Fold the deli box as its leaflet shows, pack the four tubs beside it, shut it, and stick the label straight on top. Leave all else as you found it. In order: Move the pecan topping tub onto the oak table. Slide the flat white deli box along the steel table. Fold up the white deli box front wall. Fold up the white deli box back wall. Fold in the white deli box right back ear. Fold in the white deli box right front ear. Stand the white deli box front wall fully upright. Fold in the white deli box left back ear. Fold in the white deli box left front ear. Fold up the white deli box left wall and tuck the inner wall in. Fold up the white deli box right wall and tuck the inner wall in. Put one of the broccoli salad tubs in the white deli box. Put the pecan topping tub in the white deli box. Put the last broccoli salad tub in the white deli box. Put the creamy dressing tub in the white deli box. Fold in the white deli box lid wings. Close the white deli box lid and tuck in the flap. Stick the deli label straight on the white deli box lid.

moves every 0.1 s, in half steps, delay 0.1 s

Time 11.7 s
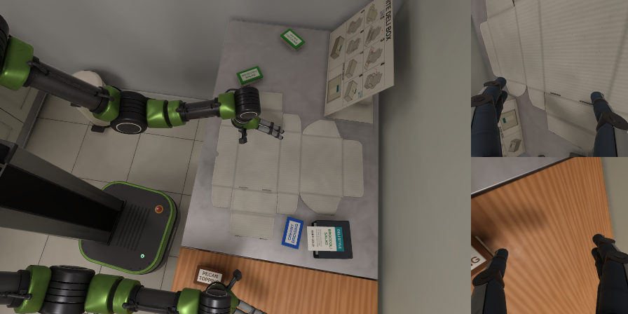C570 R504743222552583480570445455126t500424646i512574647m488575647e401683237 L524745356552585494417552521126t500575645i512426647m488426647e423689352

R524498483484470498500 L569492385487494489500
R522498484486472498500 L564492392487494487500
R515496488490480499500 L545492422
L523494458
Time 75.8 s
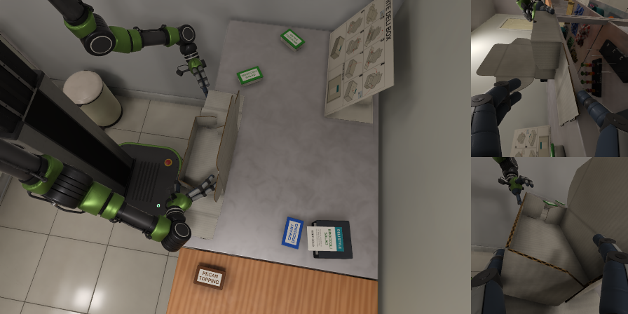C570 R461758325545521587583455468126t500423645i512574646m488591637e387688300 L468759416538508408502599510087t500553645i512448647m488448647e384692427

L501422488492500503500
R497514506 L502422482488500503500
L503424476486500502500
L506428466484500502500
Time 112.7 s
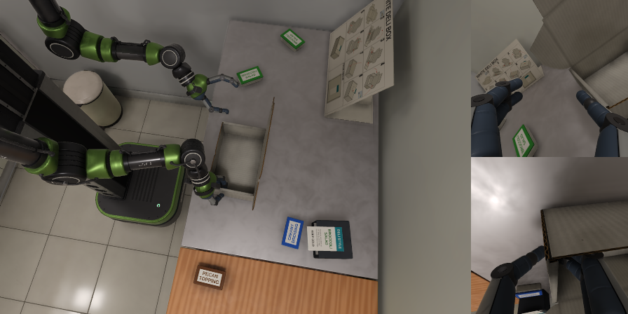C570 R484759311539592502517491598004t500488643i512509645m488509645e382690315 L493729390594528480466562429084t500551645i512450647m488450647e361691423

L524518557478466532500
L526518557478466532500
L526518555478466532500
L524520553480468532500
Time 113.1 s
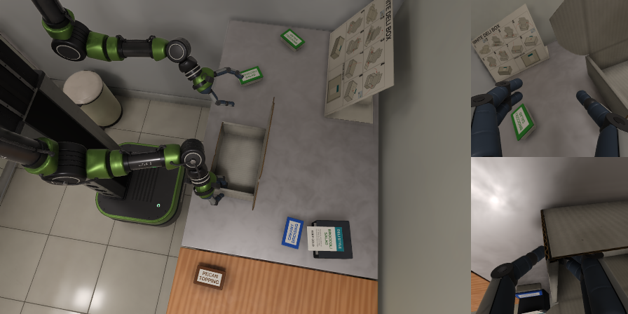C570 R484759311539592502517491598004t500488643i512509645m488509645e381690315 L497733400590543494472547416084t500551645i512450647m488450647e366692422

L524520553480468532500
L524520553480468532500
L522518553480466532500
L523518551480466532500
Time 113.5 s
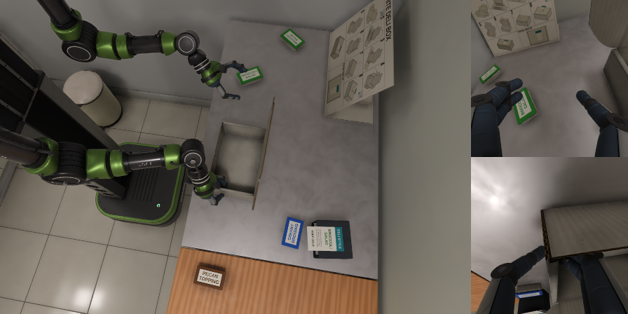C570 R484759311539592502517491598004t500488643i512509645m488509645e381690315 L502737411579561505482530406084t500551645i512450647m488450647e376693421

L523518551480468534500
L521520549480468534500
L521520549480468534500
L519520546482468532500
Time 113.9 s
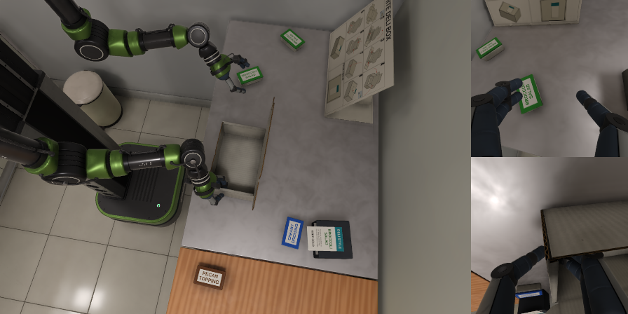C570 R484759311539592502517491598004t500488643i512509645m488509645e381690315 L505741419564576510496517401084t500551645i512450647m488450647e386692422

L519518546482468532500
L517518546482466532500
L515518544482466534500
L515518544482466534500
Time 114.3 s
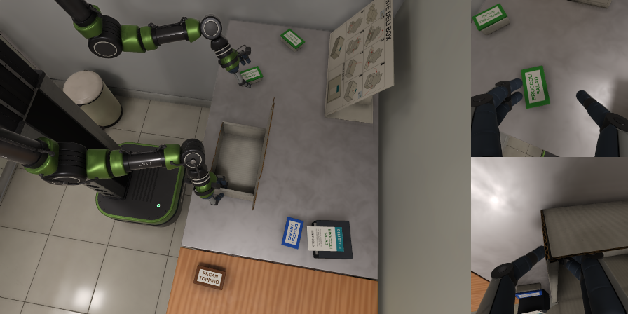C570 R484759311539592502517491598004t500488643i512509645m488509645e381690315 L508745426549587512510508401084t500551645i512450647m488450647e394691424

L515516542482468532500
L515516542482466532500
L510512533485472527500
L504506521
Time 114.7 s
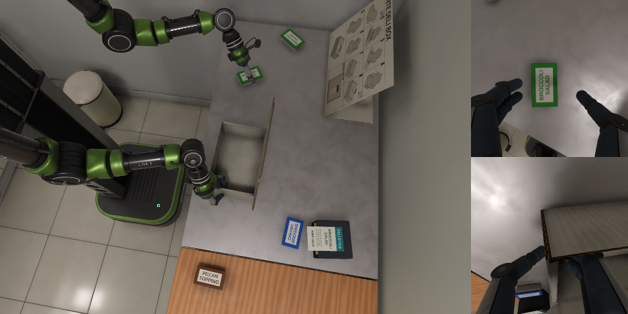C570 R484759311539592502517491598004t500488643i512509645m488509645e381690315 L511749434526596509531501405084t500551645i512450647m488450647e407687428

hold
L498498502500498502500
hold
hold
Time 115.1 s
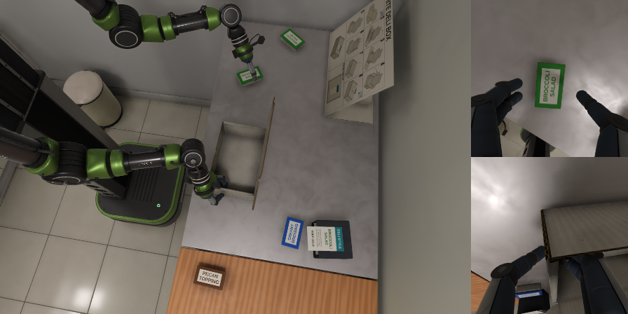C570 R484759311539592502517491598004t500488643i512509645m488509645e381690315 L511750436521597508535500407084t500551645i512450647m488450647e409686429

hold
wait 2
R496498498 L498498498
hold
hold
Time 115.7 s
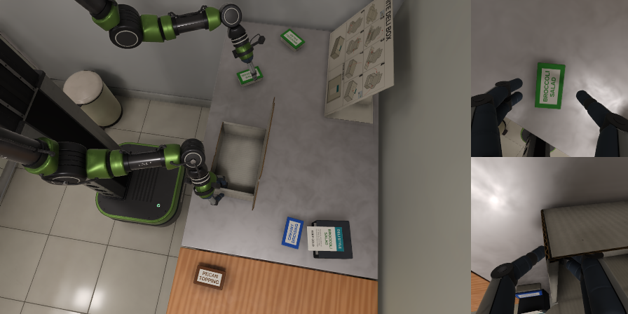C570 R484759311539592502517491598004t500488643i512509645m488509645e381690315 L511749436521597508536500407084t500551645i512450647m488450647e409686429

hold
Rt500510496i500493497m500487494 L498526498
Rt500503499i500497499m500495498 L500554498t500495500i500504500m500504500
Rt500499500i500501500m500501500 L500570496
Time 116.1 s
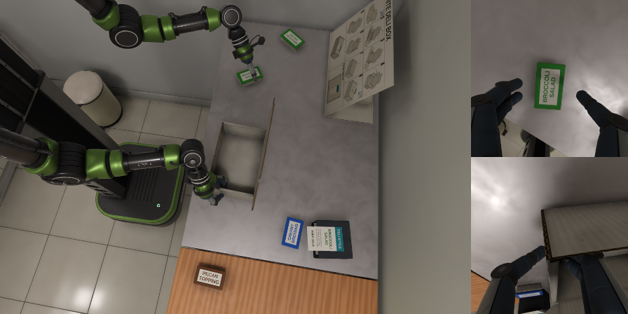C570 R484759311539592502517491598005t500488644i512510645m488509645e381690315 L512753436521597508536500407083t500551645i512451647m488450647e410686429

R498492500 L500568496i500504500m500504500
R498456500t500499500i500502500m500502500 L498556498t500497500
R498418498t500501500i500500499m500500499 L498540500t500493500i500505500m500505500
R498396496502504498500t500495500i500506500m500505500 L496522500t500493500i500507500m500507500
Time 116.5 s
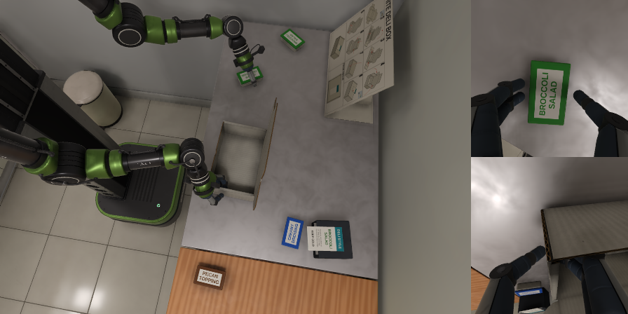C570 R484756311539592502517491598009t500486644i512512645m488512646e381690315 L512763435521598508535500407075t500546645i512454647m488454647e412685429

R497402490506508497500t500483500i500518500m500518500 Lt500488500i500512500m500512500
R498430480513518493500t500472501i500528501m500528501 Lt500488500i500512500m500512500
R502460468519528490500t500469501i500530501m500530501 Lt500489500i500512500m500512500
R502482460521536488500t500476501i500525501m500525501 Lt500497499i500503499m500503499
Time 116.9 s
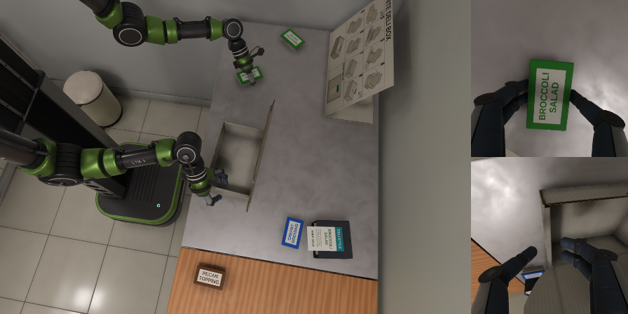C570 R484740308542591504525485596056t500462645i512535646m488535646e379691314 L512765436521597508535500407050t500534646i512466647m488466647e413685430

R503492456523540489500t500487500 Lt500494499i500505499m500504499
R503496454526540487500 Lt500489497i500508498m500507498
R501498454526540487500 Lt500488497
R499498454526542487500 Lt500487497i500510498m500510498
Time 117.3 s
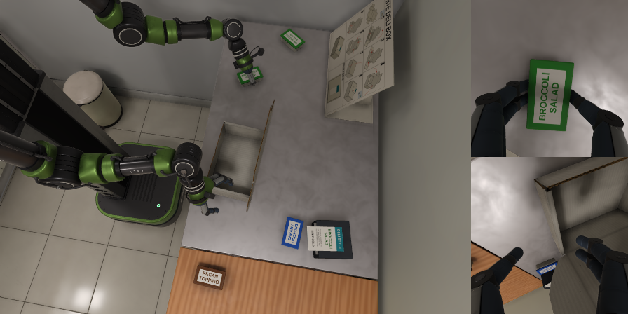C570 R485740302549587506542471586083t500449645i512549647m488549647e379691313 L512765435521597508535500407049t500532645i512466647m488466646e413685430

R497498453523542489500 Li500511498
R497498453523542489500 Lt500489498
R497500453523542490500
R497500453525542491500
